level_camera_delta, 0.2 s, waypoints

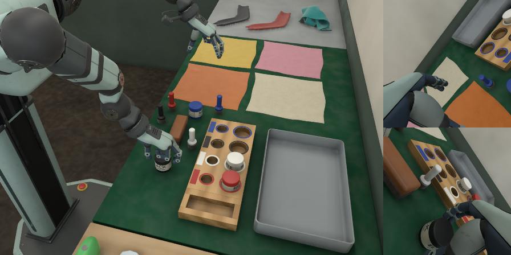R -84 640 607, 0 100 -1, 99 0 -11, 58, tips 13 4 105, 20 75 106, 5 75 106, -8 34 55. L 37 500 931, 0 100 0, -96 0 28, 81, tips 13 11 103, 20 -89 104, 5 -89 105, -9 -34 56. Base. Camera 681, 0 66 75, 100 1 0

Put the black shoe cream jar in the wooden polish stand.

R500500500500500500493t500504500i500496500m500495500r500501500 L500500500500500500500t500500500i500500500m500500500r500500500 B500500500
